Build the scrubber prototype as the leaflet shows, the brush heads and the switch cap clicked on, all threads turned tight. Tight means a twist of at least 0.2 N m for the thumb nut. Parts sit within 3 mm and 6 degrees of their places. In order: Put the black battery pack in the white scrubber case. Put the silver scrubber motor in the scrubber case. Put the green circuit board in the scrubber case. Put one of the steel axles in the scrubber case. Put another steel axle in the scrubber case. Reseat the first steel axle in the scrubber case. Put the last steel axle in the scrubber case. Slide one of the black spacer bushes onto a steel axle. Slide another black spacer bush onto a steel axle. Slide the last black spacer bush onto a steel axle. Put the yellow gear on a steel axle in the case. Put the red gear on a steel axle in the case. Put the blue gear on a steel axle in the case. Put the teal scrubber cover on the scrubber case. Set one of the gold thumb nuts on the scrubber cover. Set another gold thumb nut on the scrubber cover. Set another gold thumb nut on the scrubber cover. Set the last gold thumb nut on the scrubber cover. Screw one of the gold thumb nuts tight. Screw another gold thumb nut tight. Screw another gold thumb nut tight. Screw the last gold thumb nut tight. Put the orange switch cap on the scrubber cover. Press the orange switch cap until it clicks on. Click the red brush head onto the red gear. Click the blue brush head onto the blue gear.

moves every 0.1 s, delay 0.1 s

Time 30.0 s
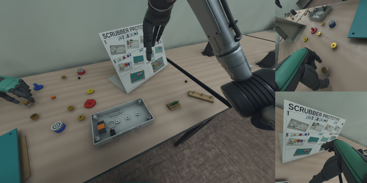C546 R511532337500600501501499600096t515488623i521606624m504606625r487607622l472604602e571539286 L370582316500600500400500491033t515486624i515421625m506456574r490460566l478461560e378537242 E500526

L500508499t500496500i500505500
L500503500i500505500
L500501500t500496500i500505500
Li500505500
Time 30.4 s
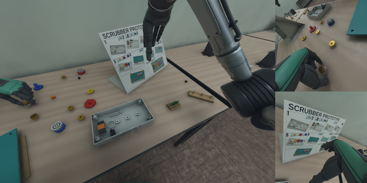C546 R511532337500600501501499600096t515488623i521606624m504606625r487607622l472604602e571539286 L370586316500600500400500491025t515482624i515427625m506456574r490460566l478461560e378538242 E500526

Lt500496500i500505500
Lt500497500i500506500
Lt500496501i500506500
Li500506500
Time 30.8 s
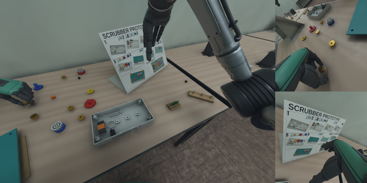C546 R511532337500600501501499600096t515488623i521606624m504606625r487607622l472604602e571539286 L370586315500600500400500491018t515478624i515433626m506456574r490460566l478461560e378538242 E500526

Lt500496500i500506500
Lt500494500i500506500
Lt500494500i501506500
L500497500t501495499i501505498
